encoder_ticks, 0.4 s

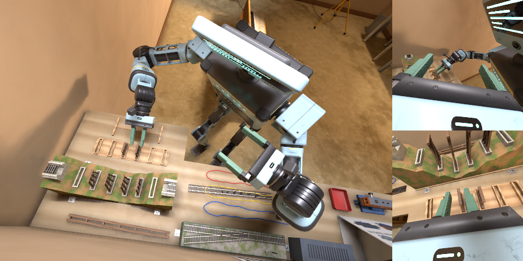R joints 86 51 -55 121 -128 53 26, 572 -139 86, 63 53 -56, 64 -77 0, 30. L joints 87 40 -5 118 -60 71 -18, 421 163 392, 8 -99 -7, -99 -7 -8, 110. Torso joints 327. Base. Camera 694 196 837, -42 -25 -87, -72 68 15
3021,2630,1425,3429,586,2657,2340,30,3042,2507,1992,3393,1363,2861,1844,110,327,0,0,2048

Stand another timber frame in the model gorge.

2997,2605,1414,3397,553,2634,2331,30,3042,2507,1992,3393,1363,2861,1844,110,327,0,0,2048
